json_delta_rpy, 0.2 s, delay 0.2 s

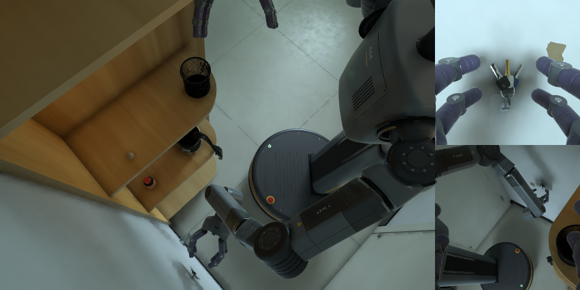R 469 -73 1437, -14 80 -59, 95 -7 -32, 151, tips 22 -87 176, 22 87 176, -22 87 176, -22 -87 176. L 546 467 750, 38 82 -43, -91 42 0, 63, tips 22 41 176, 22 -41 176, -22 -41 176, -22 41 176. Camera 493 406 2005, 1 -31 -95, -100 -4 0

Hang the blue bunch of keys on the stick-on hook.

{"left": {"position": {"x": -8.5, "y": -19.6, "z": 9.5}}}
